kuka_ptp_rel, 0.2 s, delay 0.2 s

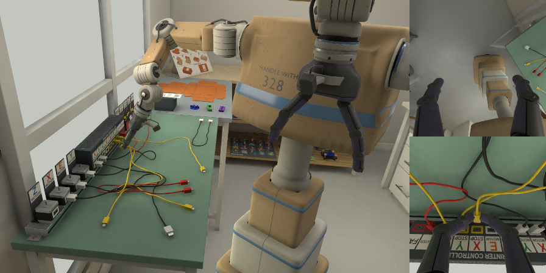R joints 83 97 -122 119 -43 -42 66, 230 -580 54, 25 -36 -90, 82 58 0, 8, tips 0 -14 146, 0 10 146. L joints 140 13 -120 97 -69 46 -100, 377 161 363, 0 0 -100, 0 -100 0, 126, tips 0 75 146, 0 -74 147. Torso joints 554. Base. Camera 850 303 583, -71 -57 -42, -64 77 5

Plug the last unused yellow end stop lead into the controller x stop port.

R: PTP_REL {A1 0.89, A2 -2.17, A3 1.64, A4 -3.78, A5 -3.93, A6 2.95, A7 1.74}
R: GRIP(0.0)
L: PTP_REL {A1 0.02, A2 0.03, A3 0.04, A4 0.07, A5 0.00, A6 -0.02, A7 0.06}
